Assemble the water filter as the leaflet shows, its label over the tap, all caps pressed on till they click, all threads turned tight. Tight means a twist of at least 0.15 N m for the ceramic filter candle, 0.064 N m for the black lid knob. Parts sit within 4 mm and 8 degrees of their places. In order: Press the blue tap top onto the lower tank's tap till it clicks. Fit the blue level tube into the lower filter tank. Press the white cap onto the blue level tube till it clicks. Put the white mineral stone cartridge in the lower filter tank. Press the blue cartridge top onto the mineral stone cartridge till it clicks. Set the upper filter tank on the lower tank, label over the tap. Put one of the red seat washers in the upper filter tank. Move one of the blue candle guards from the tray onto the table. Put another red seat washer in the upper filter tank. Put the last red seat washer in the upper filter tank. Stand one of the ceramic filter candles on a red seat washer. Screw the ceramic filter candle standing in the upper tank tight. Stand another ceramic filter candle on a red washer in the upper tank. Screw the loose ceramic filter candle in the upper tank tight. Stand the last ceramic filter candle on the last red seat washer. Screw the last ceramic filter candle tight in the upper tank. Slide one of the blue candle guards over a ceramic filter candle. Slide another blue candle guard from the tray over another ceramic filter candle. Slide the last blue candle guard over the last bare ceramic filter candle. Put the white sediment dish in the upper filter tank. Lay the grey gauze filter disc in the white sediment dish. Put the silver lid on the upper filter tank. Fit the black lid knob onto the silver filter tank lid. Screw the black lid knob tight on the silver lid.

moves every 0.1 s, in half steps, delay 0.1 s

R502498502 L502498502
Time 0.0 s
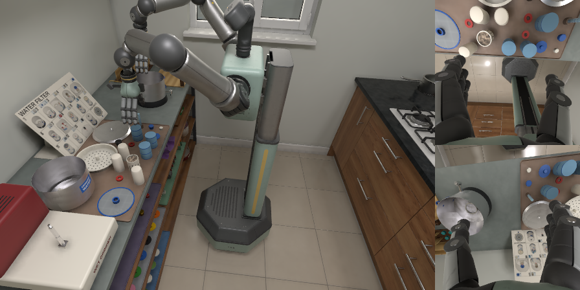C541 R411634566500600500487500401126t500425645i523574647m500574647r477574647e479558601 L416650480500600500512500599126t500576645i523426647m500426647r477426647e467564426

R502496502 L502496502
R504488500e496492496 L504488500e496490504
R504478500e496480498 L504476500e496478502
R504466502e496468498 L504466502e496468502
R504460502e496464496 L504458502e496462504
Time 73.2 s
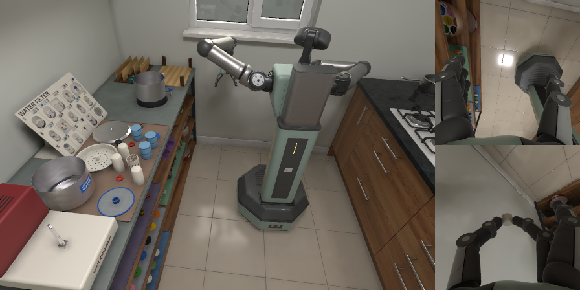C541 R652739686470591530429500430014t500483645i523578645m500515646r477584643e741660639 L522712673500600500600500498126t500576645i523426647m500426647r477426647e486625610

R501454497e498456501 L501454497e502454503
R500454500e498454501 L502454499e504452502
R502460499e498460501 L502458499e503458505
R501460497e500464500 L501460497e502460503
R501458497e500462500 L501458497e502458503
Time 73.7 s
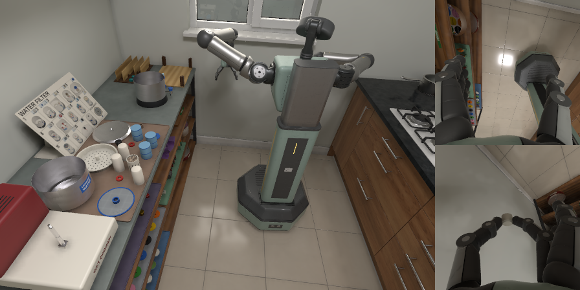C541 R652727686470591530429500430014t500483645i523578645m500515646r477584643e741648639 L522699673500600500600500498126t500576645i523426647m500426647r477426647e486613610

R501456497e500458500 L501454497e502456503
R501458497e498458501 L501458497e502458503
R502460499e498462501 L501462497e503460505
R502458499e500462500 L501458497e502458503
R502458499e500460500 L502456499e502456503
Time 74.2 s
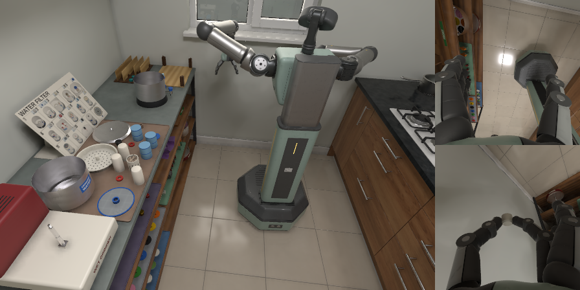C541 R652715686470591530429500430014t500483645i523578645m500515646r477585643e741637639 L522688673500600500600500498126t500576645i523426647m500426647r477426647e486602610

R501456497e498458501 L502454499e503456505
R501458497e498458501 L501456497e503456505
R499454498e498456501 L501454497e502456503
R501456497e498458501 L501456497e502456503
R501456497e500458500 L501456497e502456503
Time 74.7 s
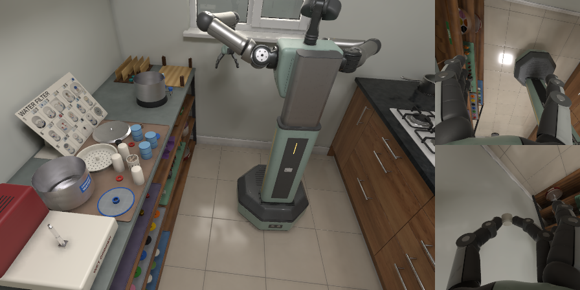C541 R652704686470591530429500430014t500483645i523578645m500515646r477585643e741625639 L522676673500600500600500498126t500576645i523426647m500426647r477426647e486590610

R502458499e500460500 L501456497e503456505
R502454499e498458501 L501454497e503454505
R501454497e498456501 L501454497e503454505
R501452497e498454501 L502452499e503454505
R501456497e498458501 L501456497e503456505
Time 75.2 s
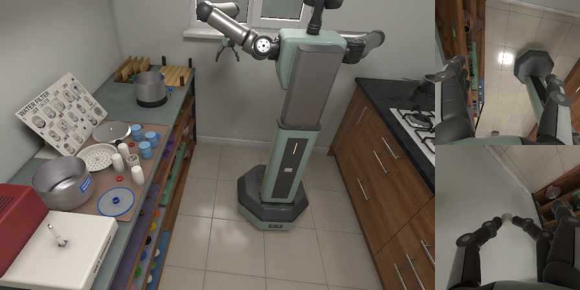C541 R652692686470591530429500430014t500483645i523578645m500515646r477585643e741613639 L521664673500600500600500498126t500576645i523426647m500426647r477426647e486578610

R501458497e498460501 L501458497e503456505
R502458499e498458501 L501456497e503456505
R502452499e498456501 L502452499e505454504
R501460497e498462501 L501460497e503460505
R501458497e498462501 L501458497e502458503
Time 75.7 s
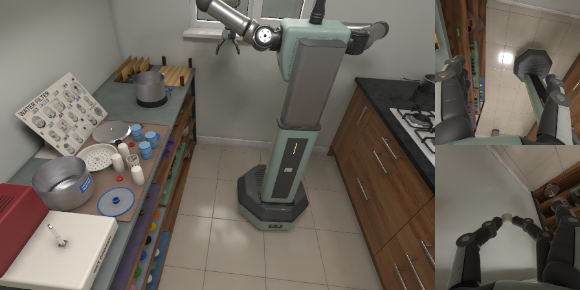C541 R652680686470591530429500430014t500483645i523578645m500515646r477585643e741601639 L521652673500600500600500498126t500576645i523426647m500426647r477426647e486566610

R501458497e498460501 L502458496e503456505
R501458497e498460501 L502458496e503456505
R501456497e498458501 L501454497e503456505
R502456499e498458501 L501456497e503456505
R502454499e498456501 L501454497e503454505
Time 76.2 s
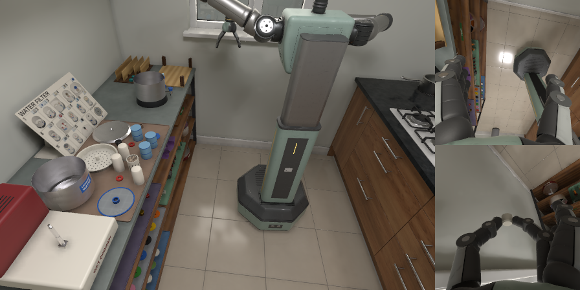C541 R652668686470591530429500430014t500483645i523578645m500515646r477585643e741590639 L522641673500600500600500498126t500576645i523426647m500426647r477426647e486555610

R501456497e498456501 L501456497e503454505
R501458497e498458501 L501456497e503456505
R501460497e498460501 L501460497e503456505
R501464497e498462501 L501464497e503458505
R501472497e498470501 L502472496e502466508
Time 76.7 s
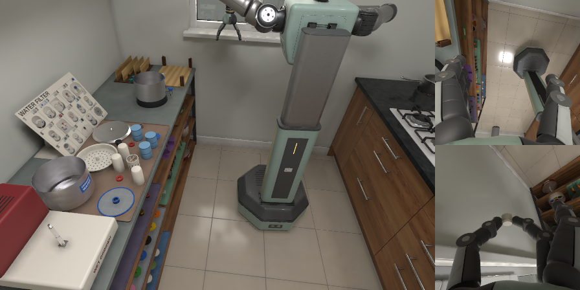C541 R652657686470591530429500430014t500483645i523578645m500515646r477585643e741578639 L521629673500600500600500498126t500576645i523426647m500426647r477426647e486543610

R502478499e500480500 L503478498e501476506
R502484499e500488500 L502484499e503484505
Re498496501 L501490497
hold
hold
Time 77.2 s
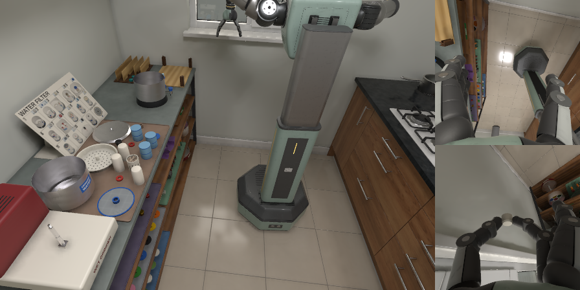C541 R652652686470591530429500430014t500483645i523578645m500515646r477585643e741573639 L521625673500600500600500498126t500576645i523426647m500426647r477426647e486537610

hold
hold
B500503504
B500508511
B500513518
B499518525
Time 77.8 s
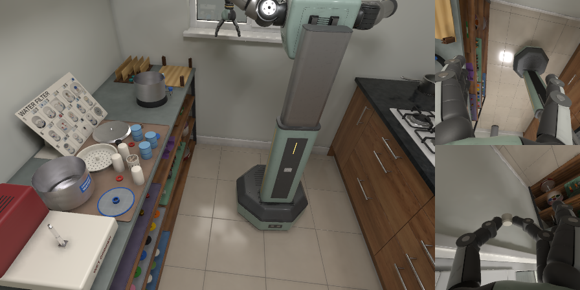C541 R648652687469591529431500428014t500483645i523578645m500515646r477585643e738573641 L518624671499600500600501500126t500576645i523426647m500426647r477426647e483538608

B499523532
B498528538
B498532544
B498536550
B497540556
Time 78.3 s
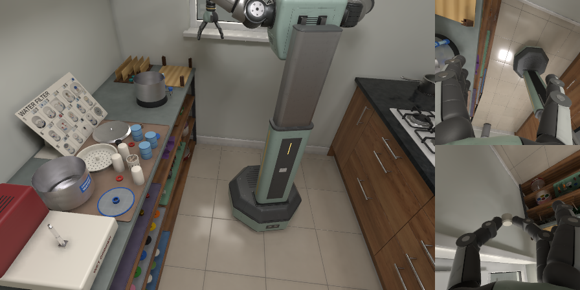C541 R614652688466591524442500419014t500483645i523578645m500515646r477585643e713573655 L488625654500600500599500514126t500576645i523426647m500426647r477426647e465538589

B496544562
B496547566
B496551571
B495553574
B495555577
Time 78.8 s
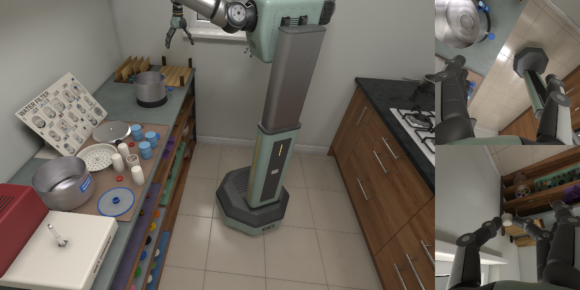C541 R557652680461591515463500407014t500483645i523578645m500515646r477585643e664573672 L444625616500600500592500538126t500576645i523426647m500426647r477426647e439538548

B495557580
B495557580
B494558582
B494558582
B494559582
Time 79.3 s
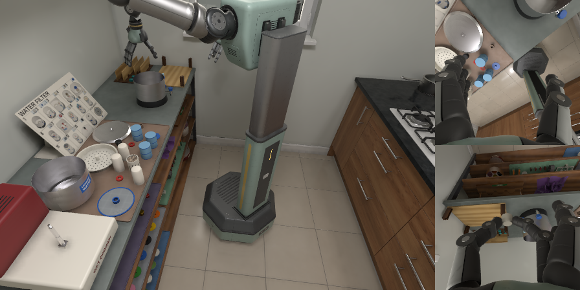C541 R492652650458591502494500400014t500483645i523578645m500515646r477585643e597573675 L404625554500600500576500565126t500576645i523426647m500426647r477426647e420538489

B495558581
B495557580
B495556579
B494555578
B495551572
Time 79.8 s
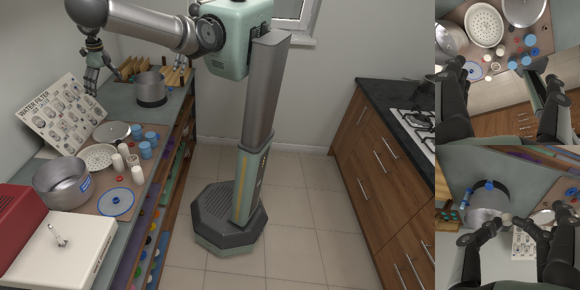C541 R440652602460591489525500403014t500483645i523578645m500515646r477585642e531573658 L385625483500600500552500585126t500576645i523426647m500426647r477426647e421538426

B496550569
B497547566
B497544561
B497540555
B497536551
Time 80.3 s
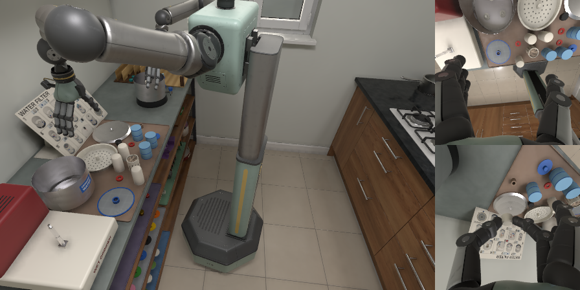C541 R410652552463591480548500412014t500483645i523578645m500515646r477585642e483573628 L387625424500600500530500596126t500576645i523426647m500426647r477426647e436538376

B498532546
B499527538
B499522531
B499518525
B499513518
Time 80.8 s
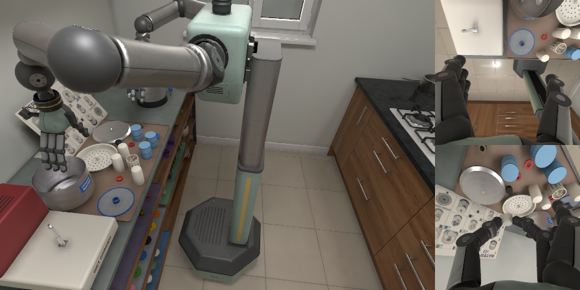C541 R398652519467591475561500421014t500483645i523578645m500515646r477585642e458573604 L395625389500600500515500599126t500576645i523426647m500426647r477426647e452537347

B500508511
hold
hold
hold
hold
